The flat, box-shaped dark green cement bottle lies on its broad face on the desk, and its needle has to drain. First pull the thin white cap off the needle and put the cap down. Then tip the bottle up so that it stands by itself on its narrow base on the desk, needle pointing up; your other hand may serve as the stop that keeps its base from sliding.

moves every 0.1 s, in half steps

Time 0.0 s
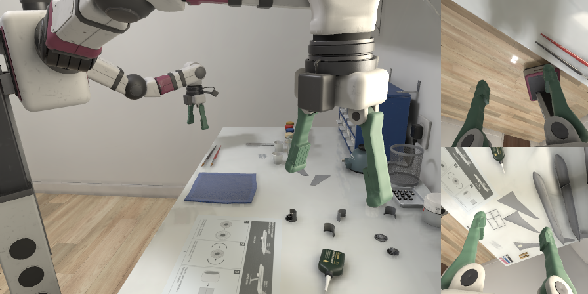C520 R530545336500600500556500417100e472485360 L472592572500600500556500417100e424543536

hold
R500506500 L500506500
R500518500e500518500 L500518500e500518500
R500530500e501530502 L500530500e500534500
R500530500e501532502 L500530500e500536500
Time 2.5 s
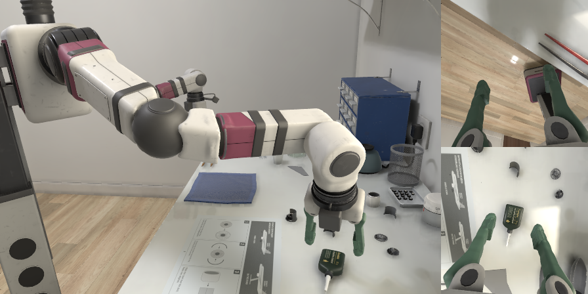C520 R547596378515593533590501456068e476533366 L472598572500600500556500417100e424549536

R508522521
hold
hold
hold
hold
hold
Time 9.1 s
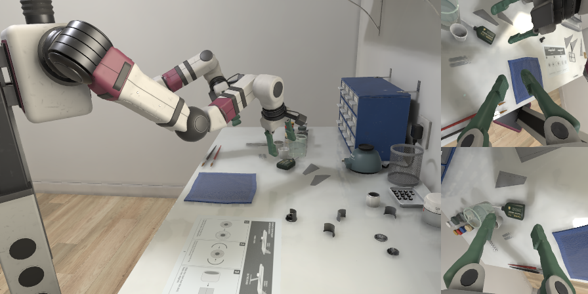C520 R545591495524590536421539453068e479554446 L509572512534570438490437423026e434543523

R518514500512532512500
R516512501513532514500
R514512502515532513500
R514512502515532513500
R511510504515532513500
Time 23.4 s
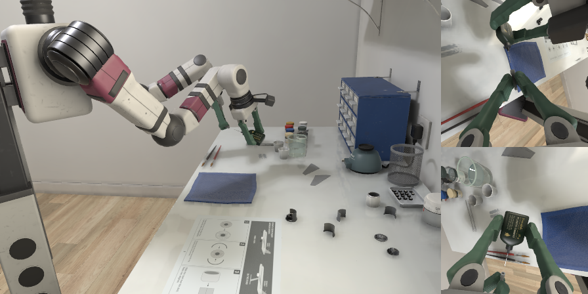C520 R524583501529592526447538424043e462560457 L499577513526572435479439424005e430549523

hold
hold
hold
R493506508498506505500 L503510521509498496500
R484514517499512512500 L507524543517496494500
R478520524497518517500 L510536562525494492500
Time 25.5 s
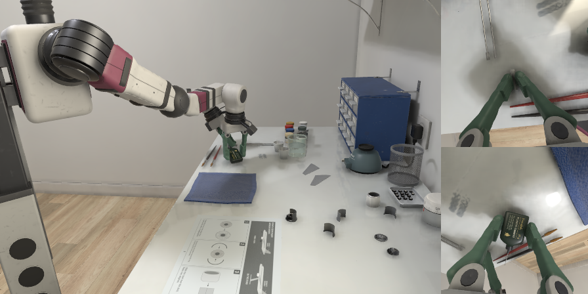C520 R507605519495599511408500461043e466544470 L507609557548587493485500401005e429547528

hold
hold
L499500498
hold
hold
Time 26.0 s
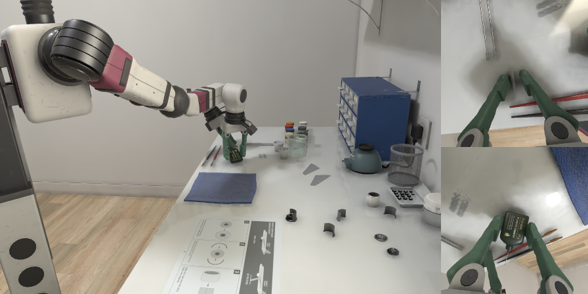C520 R507605519495599511408500461043e466544470 L507609557548587493485500401020e430547528

hold
hold
R501498497511500504500 L498490501
R503498496520500508500 L496480502500500500530
R501498493528500513500 L494472501
R501494493534500515500 L493466499
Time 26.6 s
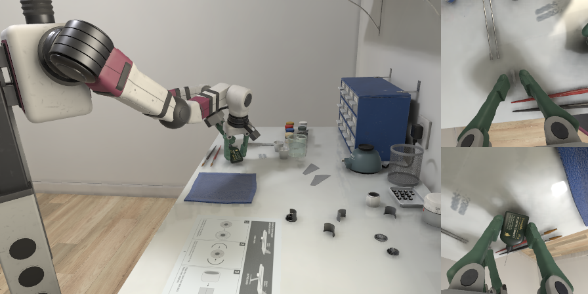C520 R507605518489596527408500461043e466551465 L506604557548587493485500401020e428549528

R503496492536500514500 L494456501
R503496492536500514500 L493450503
R503496492536500516500 L492442506
R504498494536498516500 L492436506
R505498493536500516500 L493432508
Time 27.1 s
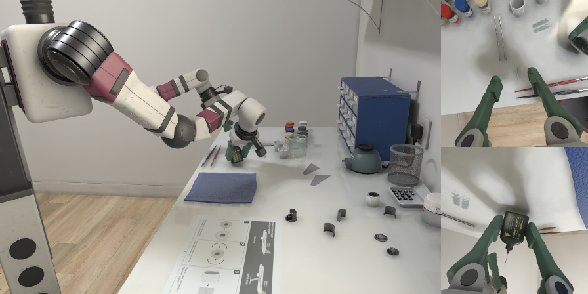C520 R508604516476578557408501461043e469560451 L504588558548587493486500401050e426551529

R505498491536500516500 L491430509
R503500492536500514500 L491428509
R501500493536500514500 L491428509
R503500492536500516500 L491430509
R503502492535500517500 L493432508
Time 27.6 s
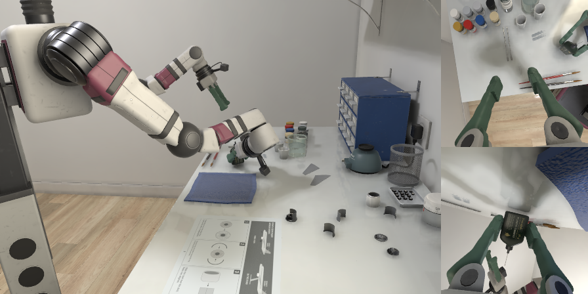C520 R509604514467550580408501461043e475562439 L501568561548587493486500401050e427547534

R503502492528500513500 L495446507
R502500495522500509500 L495460504
R501502497513500505500 L496480502
R500508500 L498494501
hold
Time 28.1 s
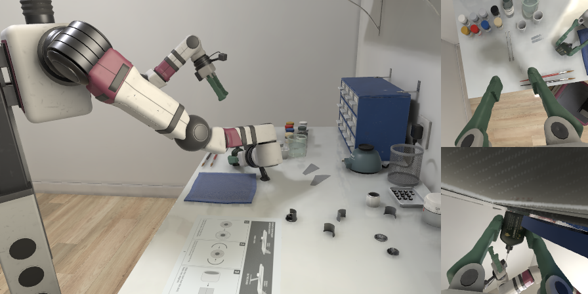C520 R509605513464536586408501461043e480557438 L500561561548587493485500401050e428543537

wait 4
R500500500500500500500
hold
hold
hold
R500500500500500500521
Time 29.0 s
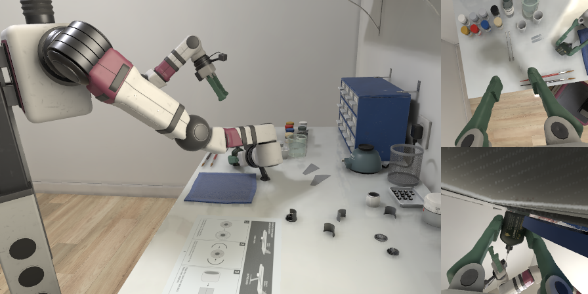C520 R509605513464536586408501461043e480557439 L500561562548587493485500401050e428543537

hold
hold
hold
hold
hold
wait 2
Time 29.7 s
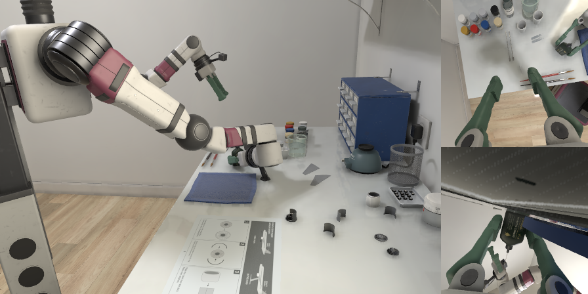C520 R510605513464536586408501461050e480557439 L500561562548587493485500401050e428543537

hold
hold
R500496496500500500516
R504488485
R509480473
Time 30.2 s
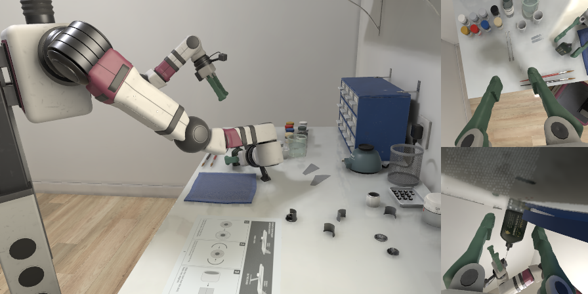C520 R510604511464536586408501461076e479559437 L500561562548587493485500401050e428543537

R513468463
R517460456500498500500
R518456454
R518458458500500500500
R514464464
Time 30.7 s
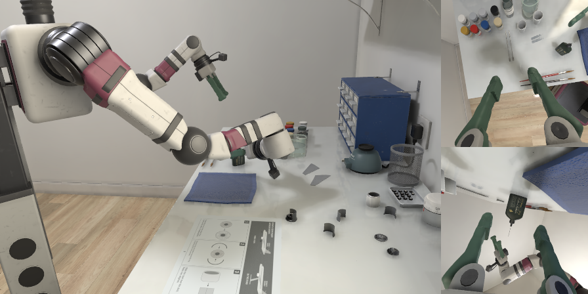C520 R515593500464537586408501461080e480561425 L500561561548587493485500401050e428543537

R509474473
hold
R501496497
hold
hold
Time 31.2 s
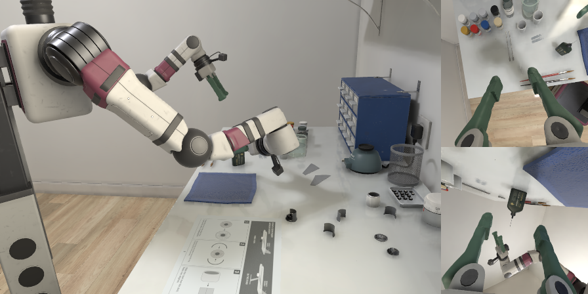C520 R516590496464537586408501461080e481561421 L500561562548587493485500401050e428543537

R504496505497494490474
R509490509495486480500
R512486512492482475500
R513486514491482471500
R515486513490482469500
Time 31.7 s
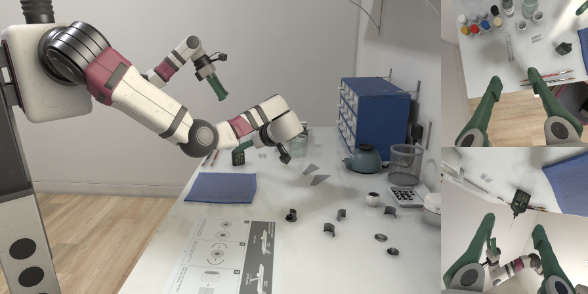C520 R519587499462548579415515450068e484556427 L500561562548587493485500401050e428543537

R515486513490482469500
R515486513491480471500
R514486511491480471500
R514484511492482469500
R515486513492482469500
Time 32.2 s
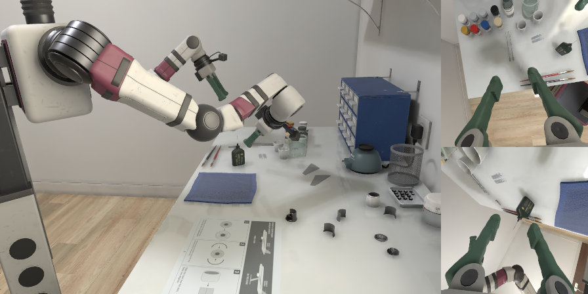C520 R523583502465565567433532433054e487550436 L500561562548587493485500401050e428543537

R515484513491482471500
R515484513491482471500
R515486513491482471500
R515486513491482471500
R515484513492480469500
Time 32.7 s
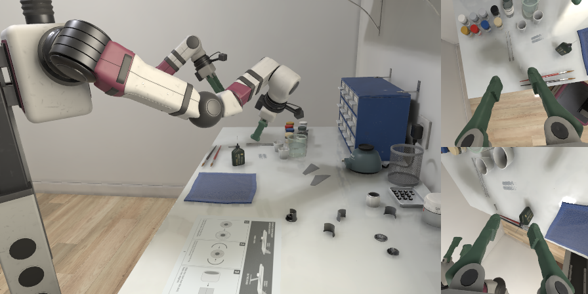C520 R527579506474579555456541420054e488545445 L500561562548587493485500401050e428543537

R517484512492480469500
R517484512491482471500
R517484512491482471500
R515484513492482470500
R517484512491482471500
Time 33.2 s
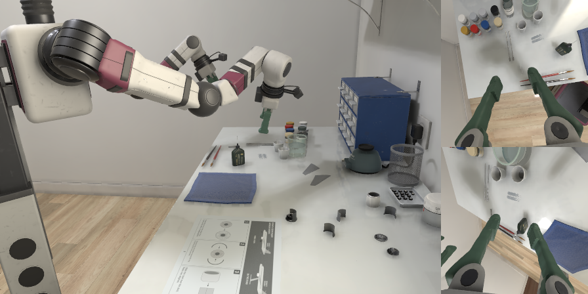C520 R532575509489589545485543411054e487540452 L500561562548587493485500401050e428543537

R518484514490482469500
R517484512492482469500
R515484513492482470500
R517484512491482471500
R518484514490480469500
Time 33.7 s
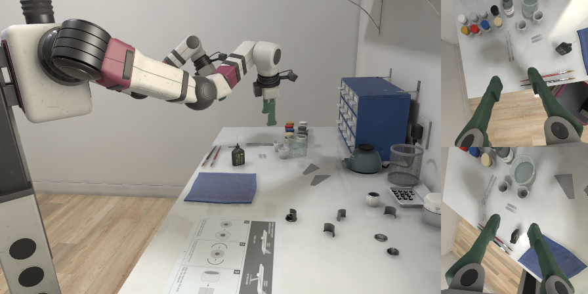C520 R537570512508593536512535407054e484537459 L500561562548587493485500401050e428543537

R518482514492480469500
R515482513492482470500
R518482514492482470500
R518482514491482471500
R518482514491482471500
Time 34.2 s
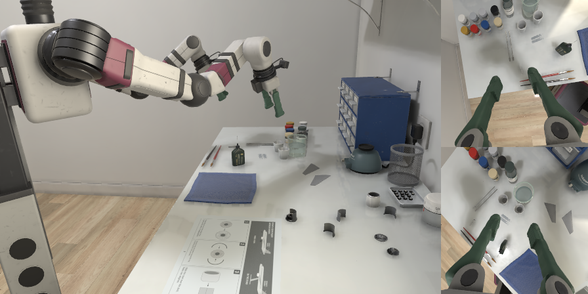C520 R542565516528591532538520410054e480536464 L500561562548587493485500401050e428543537

R516482515492482470500
R515484513492482470500
R514486511491484473500
R513486509494486478500
R507492505497492488500
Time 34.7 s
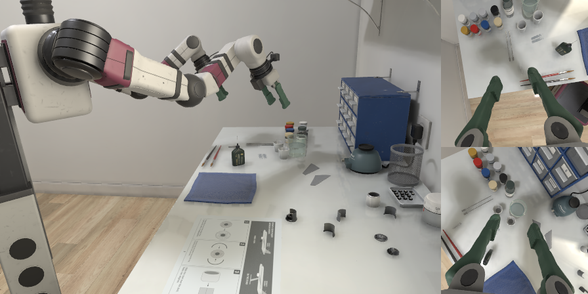C520 R546561520545584531555501416054e477537467 L500561562548587493485500401050e428543537

hold
hold
hold
R499506498e500508500 L500506500e498508501
R500518500e500522500 L500518500e498520501
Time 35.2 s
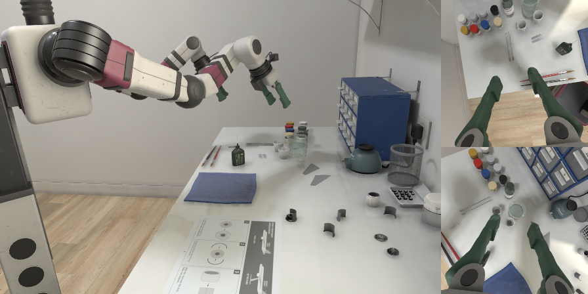C520 R546562520546583531556500417054e477538467 L500562562548587493485500401050e428543537

R500532500e500534500 L500532500e498534501
R500544500e498542501 L500544500e497542499
R500552500e497546499 L500552500e496548497
R500550500e497546499 L500550500e497546499
R500546500e497544499 L500544500e497544499
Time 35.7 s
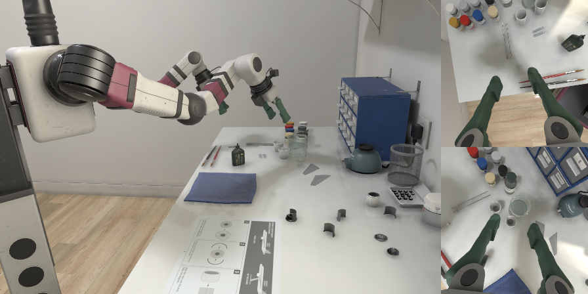C520 R546575520546583531556500417054e476549467 L500575562548587493485500401050e428555536

R500540500e498542501 L500540500e500542500
R500542500e500544500 L500542500e500544500
R500540500e500544500 L500540500e500544500
R500544500e500544500 L500542500e500544500
R500542500e500544500 L500542500e500544500
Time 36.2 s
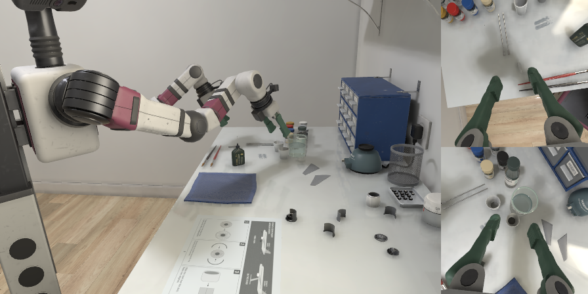C520 R546587520546583531556500417054e476561467 L500587562548587493485500401050e428567536

R500542500e500544500 L500544500e498544501
R500540500e500544500 L500540500e500544500
R500534500e500540500 L500534500e501540502
R500522500e501530502 L500522500e501528502
hold
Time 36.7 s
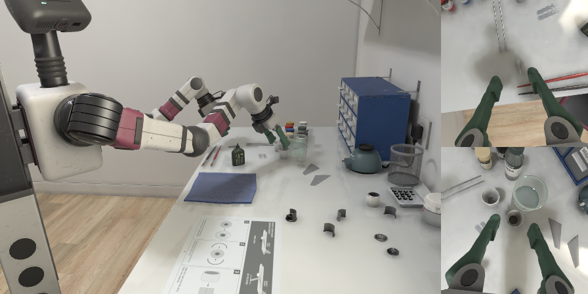C520 R546596520546583531556500417054e477572467 L500596562548587493485500401050e428578537

hold
hold
hold
hold
R504516503
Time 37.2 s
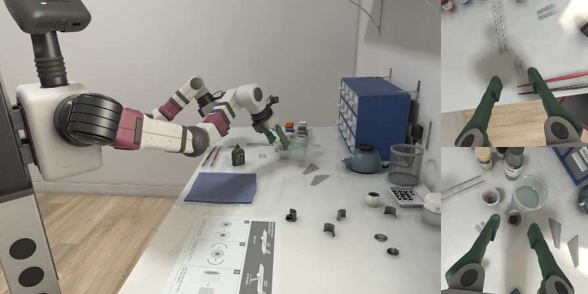C520 R546596520546583531556500417054e477572467 L500596562548587493485500401050e428578537

R510530506
R512536507
R513536509
R512532507
R509524505501500497483
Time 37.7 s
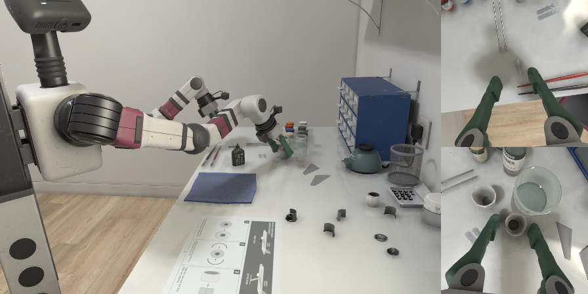C520 R550605522546583531556500417054e477570467 L500596562548587493485500401050e428578537

R506516504
R502510504
R501504502
hold
hold
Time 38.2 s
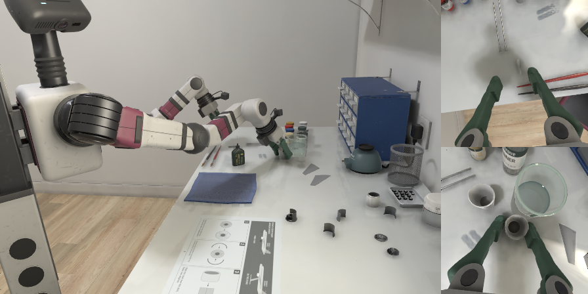C520 R550608523547583531556500417037e477570468 L500596562548587493485500401050e428578537

hold
hold
hold
R500500500500500500496
hold
R500498500
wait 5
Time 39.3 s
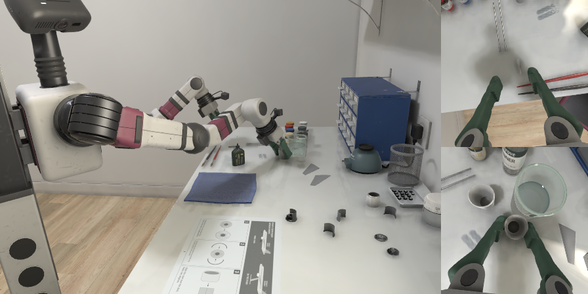C520 R550607523547583531556500417033e477570468 L500596562548587493485500401050e428578537

R495496494
R490492485
R484492472
R478496464
R477502462
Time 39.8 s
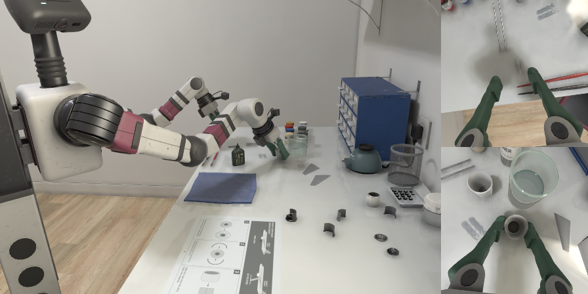C520 R546606516547582531556500417033e475578464 L500596562548587493485500401050e428578537

R479506466
R487508477
R494508487
hold
hold
hold
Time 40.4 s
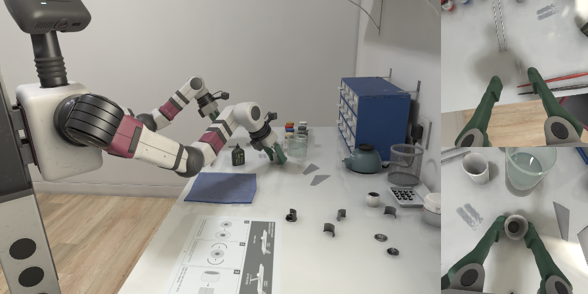C520 R544607512547583531556500417033e472584461 L500596562548587493485500401050e428578537

R498498501500500500521
hold
R500500500
hold
hold
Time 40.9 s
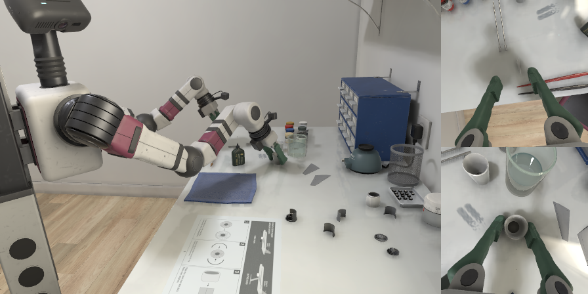C520 R544607512547583531556500417041e472584461 L500596562548587493485500401050e428578537

hold
hold
hold
R500490500
R500474500
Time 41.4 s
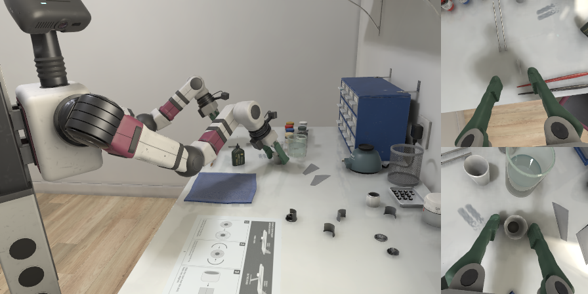C520 R544606512547583531556500417054e473584461 L500596562548587493485500401050e428578537

R504462498
R513458494
R535466485503502496500
R563482474505502493500
R583498465505502493500
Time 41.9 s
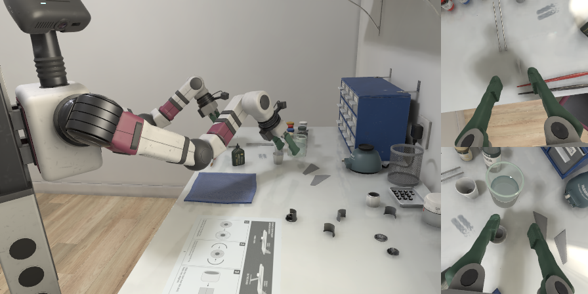C520 R554598508550580533555500416054e479579459 L500596562548587493485500401050e428578537

R588506462505504491500
R577514465505504491500
R555526471
R537532475503500496500
R524528482
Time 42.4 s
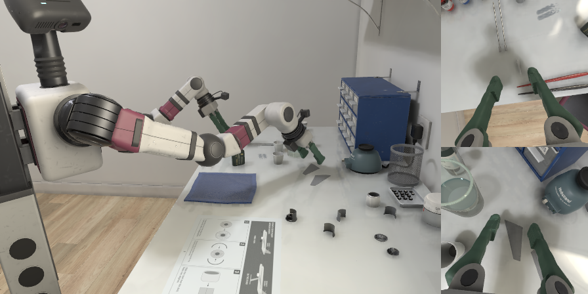C520 R570604499554577534553500415054e487574453 L500596562548587493485500401050e428578537

R513520489
R505508496
hold
hold
R498502501
R498506501
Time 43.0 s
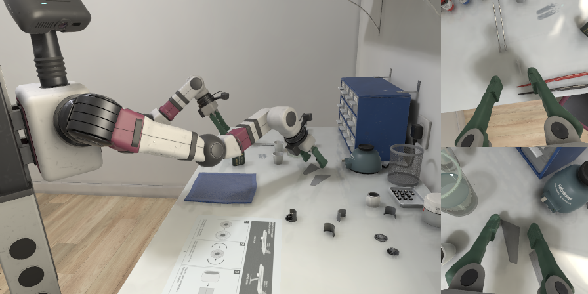C520 R571606498554577534553500415054e488574452 L500596562548587493485500401050e428578537

R497508499500500500496
R497506499
hold
hold
hold
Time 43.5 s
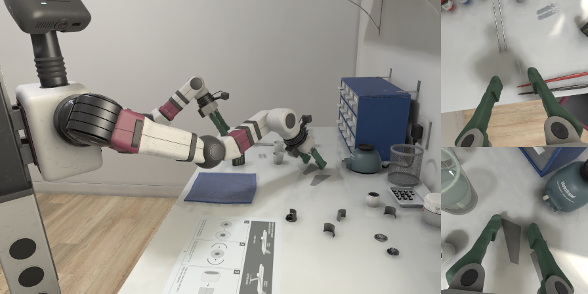C520 R571607498554577534553500415050e487575452 L500596562548587493485500401050e428578537

R500502500
R500502500500500500478
hold
hold
hold
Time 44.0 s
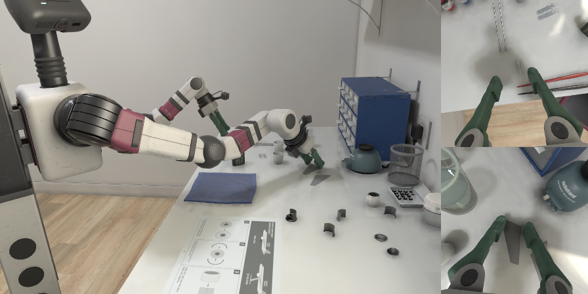C520 R571607498554577534553500415029e487575452 L500596562548587493485500401050e428578537

hold
hold
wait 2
R498504501
R498508501
R498508501
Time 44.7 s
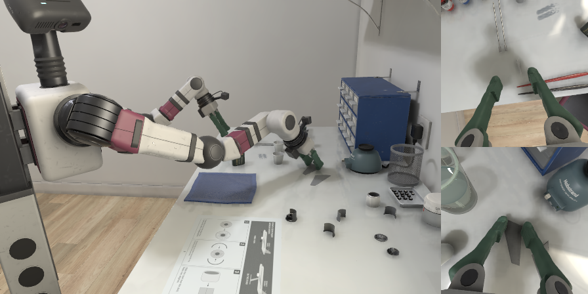C520 R571608499554577534553500415028e487575452 L500596562548587493485500401050e428578537

hold
R500504500
R500506500
hold
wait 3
R500506500499500503496
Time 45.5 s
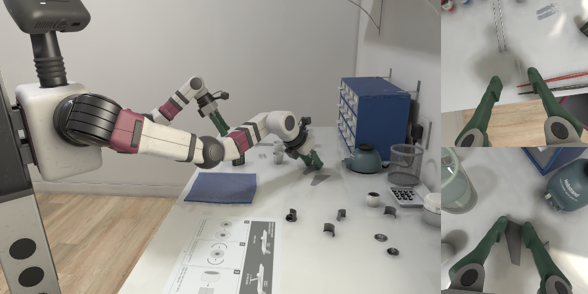C520 R571608499555576534553500415028e487575452 L500596562548587493485500401050e428578537

hold
hold
R500508500500500500500
hold
R500506500500500500497
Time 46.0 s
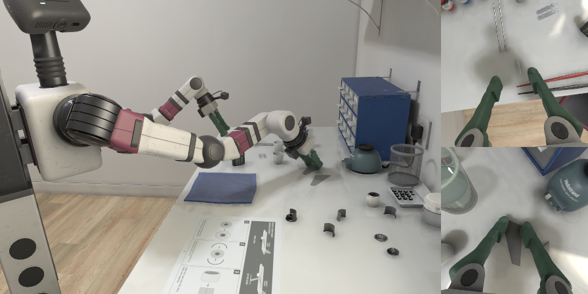C520 R571608499555576534553500415025e487575452 L500596562548587493485500401050e428578537

hold
hold
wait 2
R498508501499498503500
R495506503499490503500
R491506504499482503500
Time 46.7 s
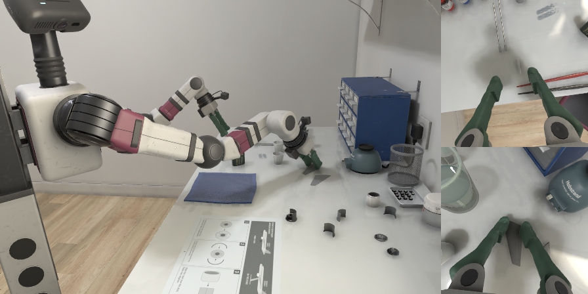C520 R570608499553577536556500417022e487575452 L500596562548587493485500401050e428578537

R487508504500474500500
R485508505500470500500
R483506506499468503500
R482506504499468503500
R482508504501468502500
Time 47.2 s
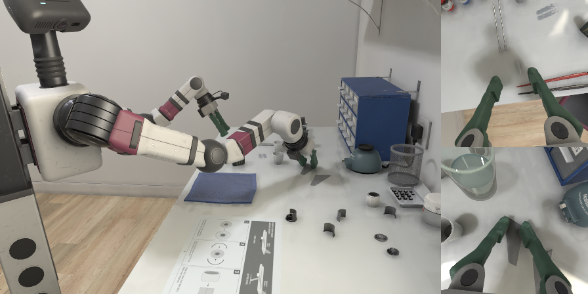C520 R566608500542577548576499435022e489576447 L500596562548587493485500401050e428578537

R481508502501468502500
R480506501501468502500
R480506501499468503500
R482508500499468503500
R482508500501468502500
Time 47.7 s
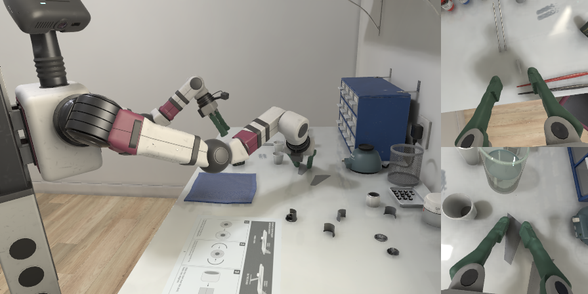C520 R562608501526577559592499461022e492575444 L500596562548587493485500401050e428578537

R481506498501468502500
R483506497499472503500
R488506497499478503500
R492506497499486503500
R495506498
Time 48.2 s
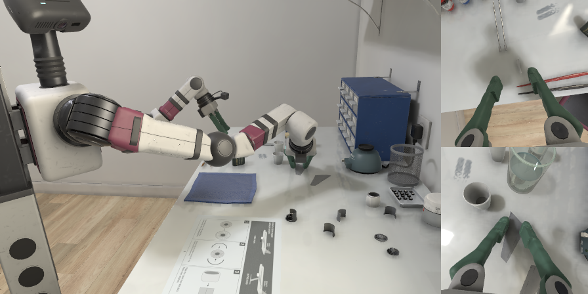C520 R558608500512577563598500482022e494570443 L500596562548587493485500401050e428578537

hold
hold
R502496504500502500500
R506492508500508500500
R513492518500520500500
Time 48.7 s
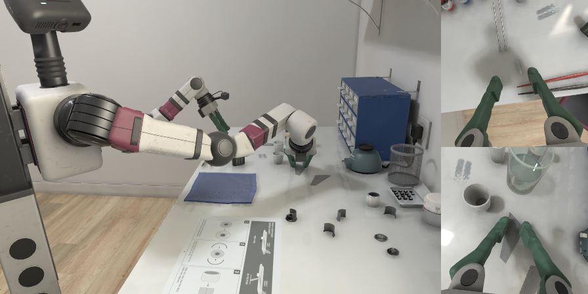C520 R559608501513577563598500480022e494570443 L500596562548587493485500401050e428578537

R518496523501532502500
R520500524500536500500
R520502524500536500500
R516506519500528500500
R510508511500518500500
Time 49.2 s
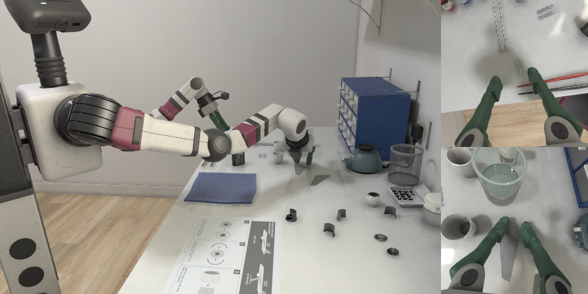C520 R564608507530577556588501452022e491570450 L500596562548587493485500401050e428578537

R504510505
R500510500500502500503
R495510498500496500503
R489510496498490501500
R481510493498484501500
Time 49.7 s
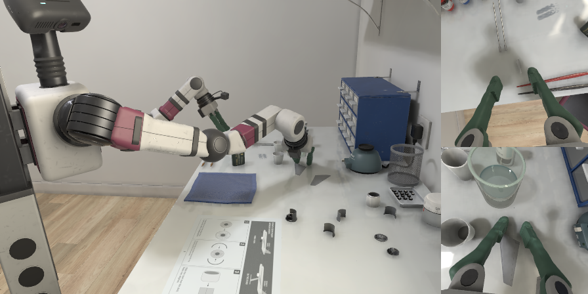C520 R564608508532576556587500451024e491570451 L500596562548587493485500401050e428578537

R475510490499480503500
R474510488499478503500
R475510485498478501500
R475510485498478501500
R477510484498478501500
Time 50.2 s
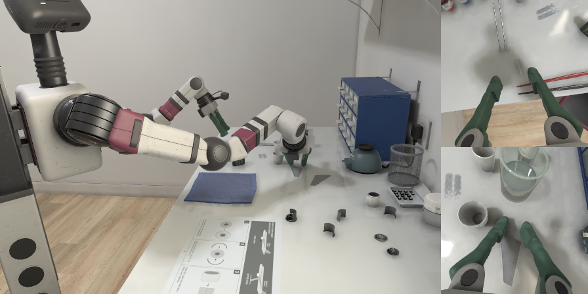C520 R558608506521576561595500468024e491575445 L500596562548587493485500401050e428578537

R481510485498480501500
R484510485497484504500
R490510489497490504500
R495510494
R497510495498498501500
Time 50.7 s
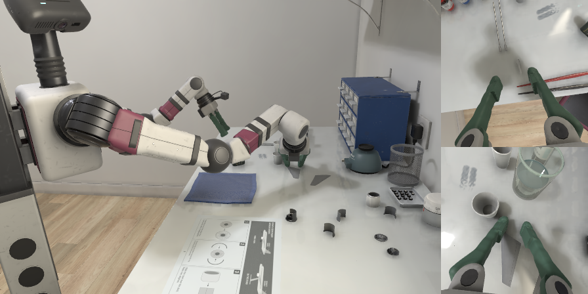C520 R555608504514576563598500479025e492575443 L500596562548587493485500401050e428578537

R497510495498498501497
hold
R499510494498500501500
R499508494
R500498496
